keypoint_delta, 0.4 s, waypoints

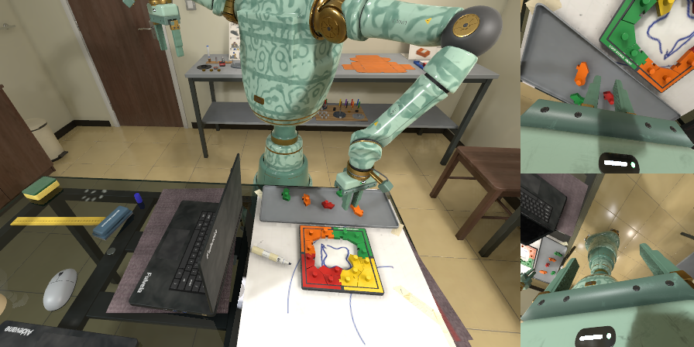R -290 183 873, 0 100 0, -65 0 76, 110. L 262 563 541, 0 100 -1, -94 0 -33, 24. Base. Camera 1390, -2 63 78, 100 3 0

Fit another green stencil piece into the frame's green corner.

R500500500 L510512587495499522500500482 B500500500
